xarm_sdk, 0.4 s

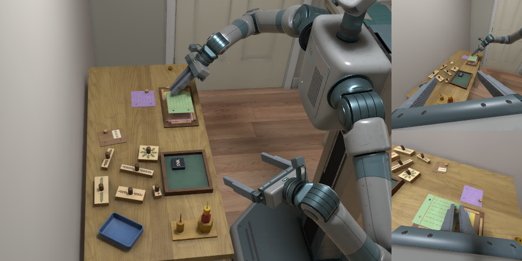R 543 -313 82, 65 12 -75, 19 -98 0, 15. L 409 339 328, 45 -79 -40, -85 -52 5, 128. Base. Camera 719 1203 1319, -13 -71 -69, -99 13 6
right.set_servo_cartesian([543.2, -312.6, 82.1, 179.7, -41.1, 11.1])
right.set_gripper_position(99)
left.set_servo_cartesian([409.1, 338.8, 327.7, 172.6, -66.1, -52.1])
left.set_gripper_position(850)
base.move(0.0, 0.0, 0.0)

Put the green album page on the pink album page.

right.set_servo_cartesian([542.8, -312.9, 66.2, 179.8, -41.1, 11.1])
right.set_gripper_position(66)
base.move(0.0, 0.1, 0.0)
